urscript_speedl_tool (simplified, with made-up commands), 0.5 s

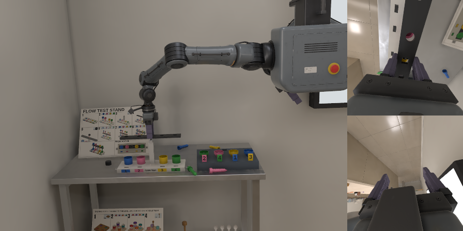R 607 295 1666, 57 81 -10, 16 0 99, 94. L -142 435 1634, 1 100 0, 7 0 100, 41. Camera 606, -1 20 98, 100 5 0

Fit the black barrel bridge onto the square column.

right: speedl(in_tool([0.000, 0.000, 0.000, 0.00, 0.00, 0.00]), a=5)
right: rq_move(0)
left: speedl(in_tool([0.000, 0.001, 0.021, 0.00, 0.00, 0.00]), a=5)
left: rq_move(170)
